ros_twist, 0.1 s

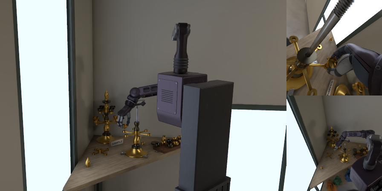R 525 -83 168, 0 -1 -100, 0 100 -1, 31, tips 13 17 104, 20 61 105, 5 61 105, -9 36 47, -18 35 43. Base. Camera -804 1033 704, 71 -68 -20, -69 -73 2

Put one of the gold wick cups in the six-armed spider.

twist: {linear: {x: 0.003, y: 0.002, z: -0.024}, angular: {x: 0.00, y: 0.00, z: 0.00}}
gripper: {position: 0.016}
thumb: {thumb_x: 0.000, thumb_y: 0.000, thumb_z: 0.000}
index: {index_x: 0.000, index_y: 0.000, index_z: 0.000}
middle: {middle_x: 0.000, middle_y: 0.000, middle_z: 0.000}
ring: {ring_x: 0.000, ring_y: 0.000, ring_z: 0.000}
little: {little_x: 0.000, little_y: 0.000, little_z: 0.000}
cmd_vel: {linear: {x: 0.000, y: 0.000}, angular: {z: 0.00}}
